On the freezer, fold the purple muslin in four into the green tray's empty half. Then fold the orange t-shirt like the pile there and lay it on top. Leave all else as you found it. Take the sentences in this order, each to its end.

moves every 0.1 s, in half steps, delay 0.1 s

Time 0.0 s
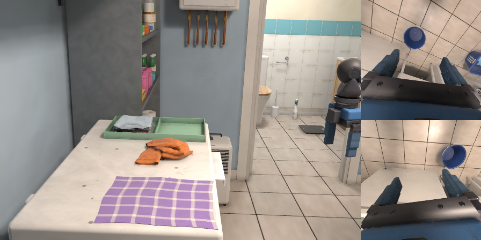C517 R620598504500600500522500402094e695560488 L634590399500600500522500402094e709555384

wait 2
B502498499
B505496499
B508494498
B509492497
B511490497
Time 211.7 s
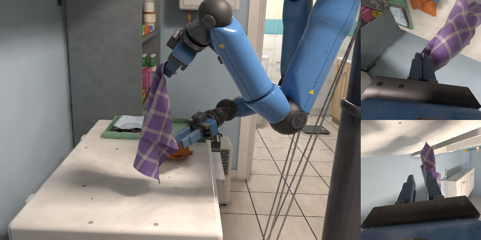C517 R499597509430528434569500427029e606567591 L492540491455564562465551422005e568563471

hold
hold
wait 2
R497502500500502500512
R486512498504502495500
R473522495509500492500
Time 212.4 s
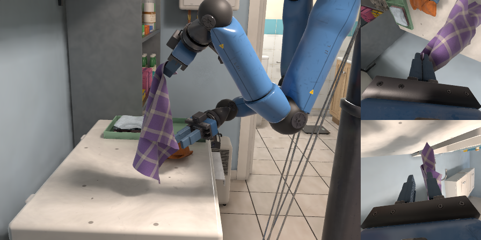C517 R499598509430529435568500427029e605568590 L492540491455564562465551422005e568563471

R467528492511500491500
R466530494510500488500
R467530495510500488500
R468526494511500491500
R469520487508500494500
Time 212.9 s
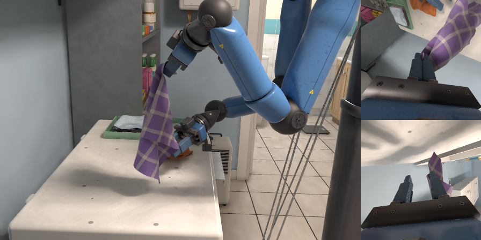C517 R490606507433541438568500427041e595567584 L492540491455564562465551422005e568563471

R470514482505502494500
R472512481504502495500
R473512476503500497500
R475510468
R480504462
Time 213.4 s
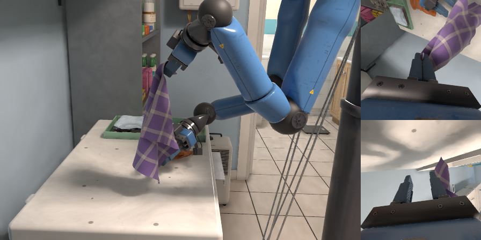C517 R482609503435546440568500426041e587566579 L492540491455564562465551422005e568563471

R495500469
R506500481
R513500488
R513498488
R513500488
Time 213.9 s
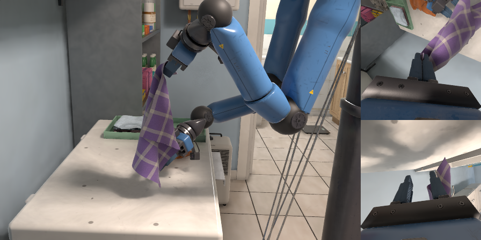C517 R481610495435546440568500427041e584565575 L492540491455564562465551422005e568563471

R512500486
R512500486
R512500486
R513500485
R512498486
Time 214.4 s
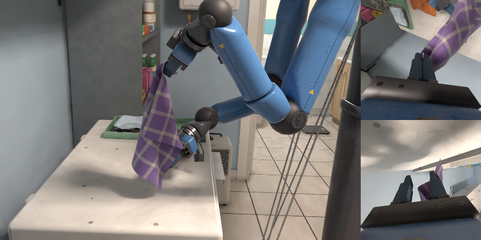C517 R485610491435547440568500427041e584565575 L492540491455564562465551422005e568563471

R508498494
hold
hold
hold
hold
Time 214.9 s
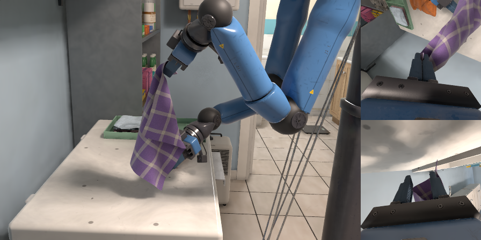C517 R486610490435547440568500427041e585565574 L492540491455564562465551422005e568563471

hold
hold
R500486500499500502500
R502474501496500505500
R502470501493500505500
R502470501492498506500
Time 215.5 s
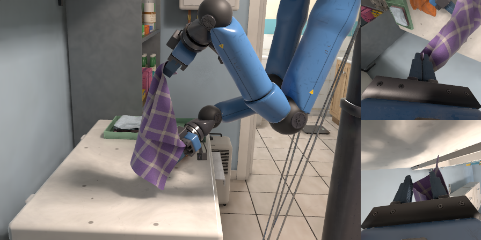C517 R486606490434543439568500427041e586566576 L492540491455564562465551422005e568563471

R502474501495498506500
R503480503496500505500
R502480504496500505500
R502480504495500506500
R502480504495500506500
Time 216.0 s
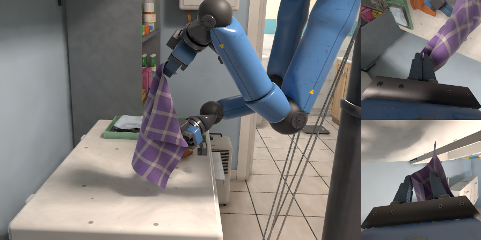C517 R487600491432537436568500427041e588566578 L492540491455564562465551422005e568563471

R503482505496500505500
hold
R500496500
hold
hold
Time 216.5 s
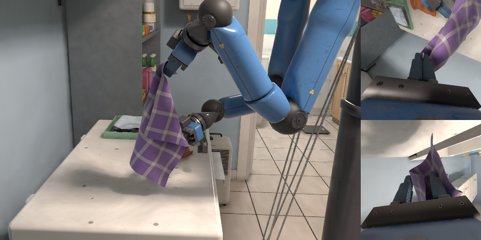C517 R487597492431534436568500427041e589567578 L492540491455564562465551422005e568563471

hold
R502500501
hold
hold
hold
hold
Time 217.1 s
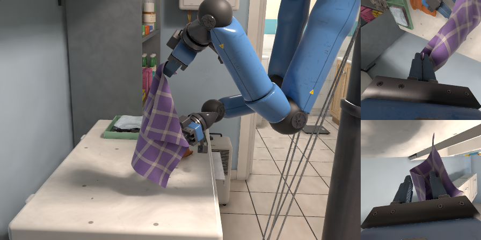C517 R487597492432534436568500427041e589567578 L492540491455564562465551422005e568563471

hold
hold
hold
hold
hold
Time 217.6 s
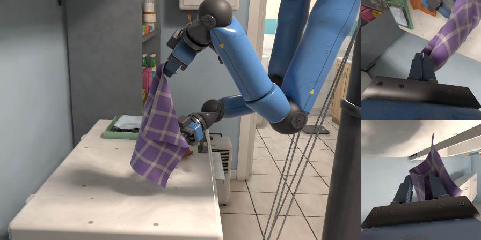C517 R487597492432534436568500427041e589567578 L492540491455564562465551422005e568563471

hold
hold
R501500498500500500483
R503500497500500500469
hold
hold
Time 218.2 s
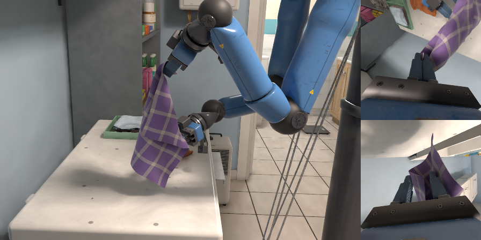C517 R487597491431535436568500427040e589567578 L492540491455564562465551422005e568563471

hold
hold
hold
R500498500500500500495
R500498500500500500495
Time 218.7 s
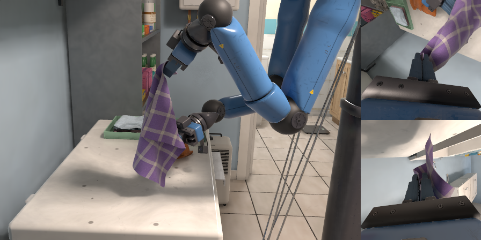C517 R487597491432535436568500427009e589567578 L492540491455564562465551422005e568563471

R500500500500500500495
hold
hold
hold
hold
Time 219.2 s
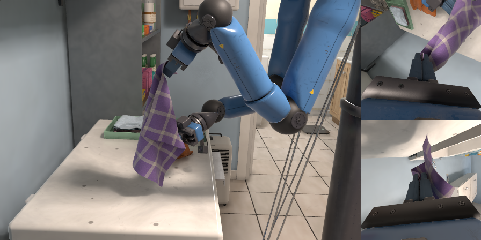C517 R487597491432535436568500427006e589567578 L492540491455564562465551422005e568563471

hold
hold
hold
hold
hold
